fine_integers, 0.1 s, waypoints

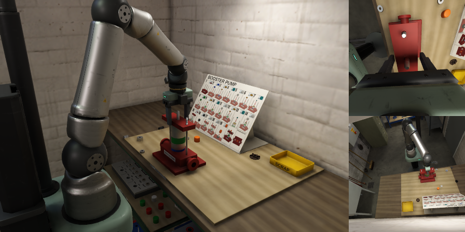R 446 177 196, 1 1 -100, 100 1 1, 70. Base. Camera -92 -689 597, 48 80 -35, 85 -52 -1
44607,17681,19581,22077,22349,146,6992,0,0,0

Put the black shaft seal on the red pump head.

44538,17607,20281,22139,22273,205,6992,-26,1,1
